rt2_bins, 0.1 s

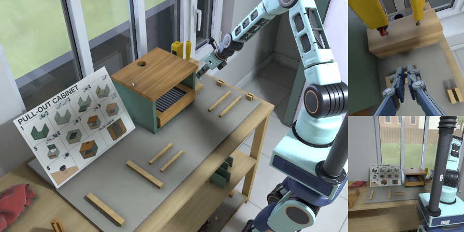R 646 -182 107, 56 0 -83, 0 -100 -1, 7. Base. Camera -153 956 1119, 47 -56 -68, -76 -64 0

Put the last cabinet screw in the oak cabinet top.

0 128 131 148 128 128 128 255 128 128 128
